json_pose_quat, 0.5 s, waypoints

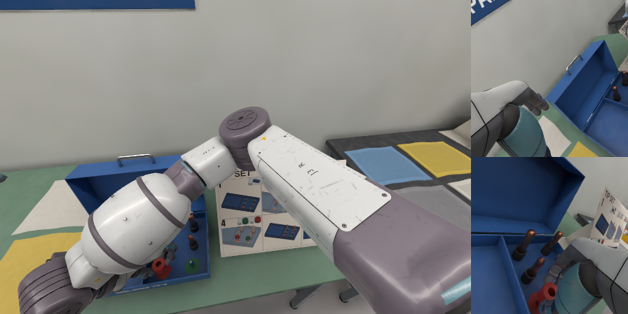R 415 181 64, 3 -6 -100, 63 -78 6, 27, tips 21 34 153, 30 82 155, 6 81 154. L 487 496 357, 1 1 -100, -90 44 -1, 119, tips 22 14 152, 30 -130 154, 6 -130 154. Base. Head -10 42. Camera 199 -14 649, 73 -13 -67, -17 -98 0
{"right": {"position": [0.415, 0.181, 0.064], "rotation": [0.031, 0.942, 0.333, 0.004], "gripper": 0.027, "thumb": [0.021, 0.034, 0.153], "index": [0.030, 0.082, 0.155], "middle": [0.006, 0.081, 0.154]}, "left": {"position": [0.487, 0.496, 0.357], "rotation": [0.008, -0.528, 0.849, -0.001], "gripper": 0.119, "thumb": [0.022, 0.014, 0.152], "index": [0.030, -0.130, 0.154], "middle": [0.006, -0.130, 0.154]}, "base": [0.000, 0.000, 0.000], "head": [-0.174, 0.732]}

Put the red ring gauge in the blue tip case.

{"right": {"position": [0.414, 0.181, 0.057], "gripper": 0.011, "thumb": [0.023, 0.049, 0.149], "index": [0.029, 0.071, 0.152], "middle": [0.007, 0.077, 0.152]}}
